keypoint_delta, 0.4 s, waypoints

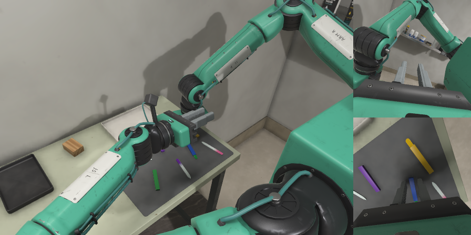R 71 660 678, 1 100 0, 93 0 36, 27. L 96 446 551, 81 -1 59, 57 -26 -78, 27. Camera 684, 3 64 77, 100 -5 0

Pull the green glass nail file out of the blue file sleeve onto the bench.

R499516499499501501499501501 L500500500
